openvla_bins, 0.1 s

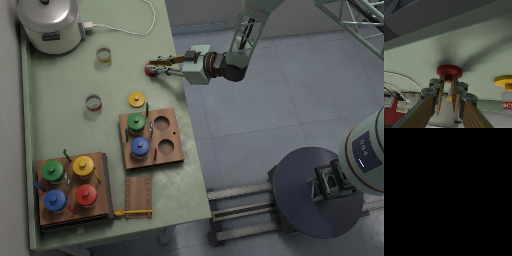R -143 -238 1422, -85 -8 52, -33 86 -40, 15. Camera 1267, 12 -38 -92

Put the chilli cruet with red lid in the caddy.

129 126 124 128 128 128 12
